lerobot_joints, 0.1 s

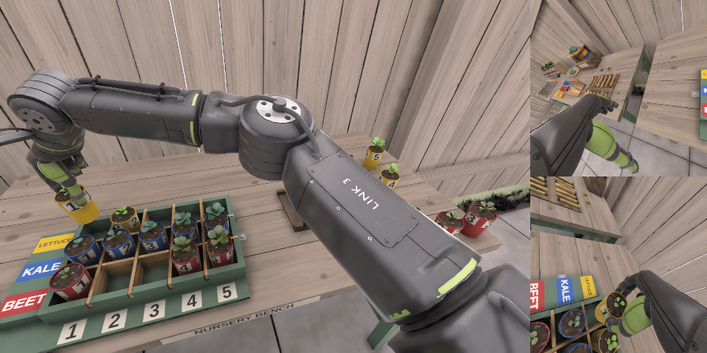R joints 104 -7 -90 56 84 -63 32, 568 167 978, 0 0 -100, 82 57 0, 46, tips 16 16 125, 20 79 126, 4 76 126, -10 40 66, -22 39 60. L joints 126 92 -87 121 75 -105 56, 351 462 1037, 1 -1 -100, -82 -58 0, 96, tips 15 12 123, 21 -106 124, 4 -106 125, -13 -107 122, -28 -104 102. Torso joints 304. Base. Head -25 38. Camera 100 -31 1286, 72 -33 -61, -42 -91 0
{"right_j1.pos": 104.1, "right_j2.pos": -6.8, "right_j3.pos": -90.3, "right_j4.pos": 55.9, "right_j5.pos": 84.5, "right_j6.pos": -63.5, "right_j7.pos": 31.8, "right_grip.pos": 48, "right_thumb_x.pos": 15.9, "right_thumb_y.pos": 16.4, "right_thumb_z.pos": 125.0, "right_index_x.pos": 20.1, "right_index_y.pos": 79.0, "right_index_z.pos": 126.1, "right_middle_x.pos": 3.6, "right_middle_y.pos": 76.3, "right_middle_z.pos": 125.8, "right_ring_x.pos": -9.9, "right_ring_y.pos": 40.0, "right_ring_z.pos": 66.3, "right_little_x.pos": -21.5, "right_little_y.pos": 39.2, "right_little_z.pos": 59.8, "left_j1.pos": 125.9, "left_j2.pos": 91.9, "left_j3.pos": -87.2, "left_j4.pos": 121.2, "left_j5.pos": 75.3, "left_j6.pos": -105.1, "left_j7.pos": 55.8, "left_grip.pos": 100, "left_thumb_x.pos": 15.1, "left_thumb_y.pos": 12.0, "left_thumb_z.pos": 123.1, "left_index_x.pos": 21.1, "left_index_y.pos": -105.7, "left_index_z.pos": 124.2, "left_middle_x.pos": 4.0, "left_middle_y.pos": -106.2, "left_middle_z.pos": 125.3, "left_ring_x.pos": -12.5, "left_ring_y.pos": -106.9, "left_ring_z.pos": 121.5, "left_little_x.pos": -28.1, "left_little_y.pos": -104.4, "left_little_z.pos": 102.2, "t1.pos": 304.3, "forward.pos": 0.0, "left.pos": 0.0, "turn_left.pos": 0.0, "pan.pos": -24.7, "tilt.pos": 37.7}

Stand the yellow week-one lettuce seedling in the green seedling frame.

{"right_j1.pos": 101.4, "right_j2.pos": -6.8, "right_j3.pos": -91.6, "right_j4.pos": 57.0, "right_j5.pos": 81.8, "right_j6.pos": -61.0, "right_j7.pos": 33.6, "right_grip.pos": 45, "right_thumb_x.pos": 15.8, "right_thumb_y.pos": 18.4, "right_thumb_z.pos": 124.8, "right_index_x.pos": 20.9, "right_index_y.pos": 78.6, "right_index_z.pos": 126.0, "right_middle_x.pos": 3.7, "right_middle_y.pos": 75.4, "right_middle_z.pos": 125.6, "right_ring_x.pos": -9.7, "right_ring_y.pos": 40.1, "right_ring_z.pos": 66.7, "right_little_x.pos": -20.4, "right_little_y.pos": 39.2, "right_little_z.pos": 59.8, "left_j1.pos": 125.9, "left_j2.pos": 91.9, "left_j3.pos": -87.2, "left_j4.pos": 121.2, "left_j5.pos": 75.4, "left_j6.pos": -105.2, "left_j7.pos": 55.8, "left_grip.pos": 100, "left_thumb_x.pos": 15.1, "left_thumb_y.pos": 12.0, "left_thumb_z.pos": 123.1, "left_index_x.pos": 21.1, "left_index_y.pos": -105.7, "left_index_z.pos": 124.2, "left_middle_x.pos": 4.0, "left_middle_y.pos": -106.2, "left_middle_z.pos": 125.3, "left_ring_x.pos": -12.5, "left_ring_y.pos": -106.9, "left_ring_z.pos": 121.5, "left_little_x.pos": -28.1, "left_little_y.pos": -104.4, "left_little_z.pos": 102.2, "t1.pos": 304.2, "forward.pos": -0.1, "left.pos": -0.2, "turn_left.pos": 0.0, "pan.pos": -24.7, "tilt.pos": 37.7}
